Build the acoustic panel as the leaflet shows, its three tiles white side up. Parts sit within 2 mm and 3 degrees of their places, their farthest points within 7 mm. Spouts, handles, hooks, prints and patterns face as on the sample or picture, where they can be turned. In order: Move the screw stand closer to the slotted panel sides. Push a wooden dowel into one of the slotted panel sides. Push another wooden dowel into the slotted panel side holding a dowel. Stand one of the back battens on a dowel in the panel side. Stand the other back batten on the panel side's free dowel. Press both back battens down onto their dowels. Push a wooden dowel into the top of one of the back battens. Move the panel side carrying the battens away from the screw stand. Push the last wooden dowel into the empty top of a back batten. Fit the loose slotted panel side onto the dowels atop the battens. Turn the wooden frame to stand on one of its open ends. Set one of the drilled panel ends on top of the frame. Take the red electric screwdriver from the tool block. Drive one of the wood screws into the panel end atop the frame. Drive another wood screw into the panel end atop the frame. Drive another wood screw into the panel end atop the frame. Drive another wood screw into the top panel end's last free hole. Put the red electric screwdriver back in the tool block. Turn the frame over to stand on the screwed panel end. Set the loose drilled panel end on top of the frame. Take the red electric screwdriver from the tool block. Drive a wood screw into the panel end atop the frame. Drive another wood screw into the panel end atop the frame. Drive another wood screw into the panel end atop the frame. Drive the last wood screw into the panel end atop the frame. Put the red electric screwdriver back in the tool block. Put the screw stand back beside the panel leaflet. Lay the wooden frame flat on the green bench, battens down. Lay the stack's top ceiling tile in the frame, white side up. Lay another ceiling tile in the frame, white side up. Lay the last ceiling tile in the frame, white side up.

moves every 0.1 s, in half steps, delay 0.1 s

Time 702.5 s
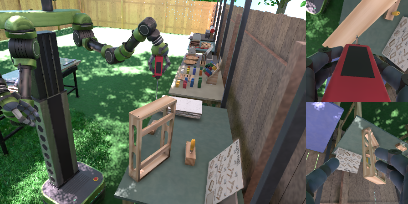C528 R378626434554582518461505592055t500463645i512535646m488536647e334655484 L509592512500600501600500496035t500525644i512474646m488474646e443587563

L393512391499516502500
L400524396500514500500t500460479m500536484
L408534408500512500500
L432544435
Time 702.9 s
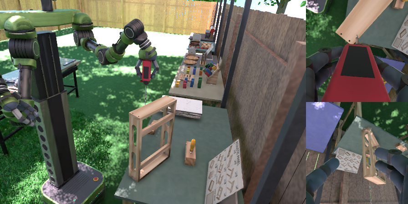C528 R378626434554582518461505592055t500463645i512535646m488536647e334655484 L494595495500600501599500488035t500525644i512474646m488474646e434587555

L457546463
L480534485
hold
L497506503
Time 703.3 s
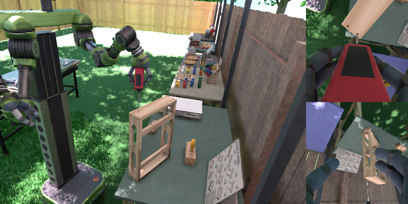C528 R378626434554582518461505592055t500463645i512535646m488536647e334655484 L489601490500600501599501486035t500525644i512474646m488474646e430590554

hold
R497498503 L496498505498502499500
hold
hold
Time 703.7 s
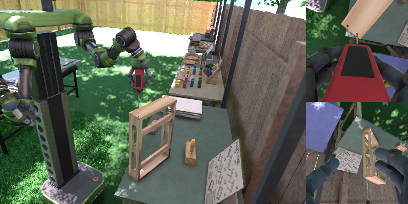C528 R378626434554582518461505592055t500463645i512535646m488536647e334655484 L488602489500600500599500486035t500525644i512474646m488474646e430591554

L498496506500500500500
hold
L500502506
L500508504
L500514504
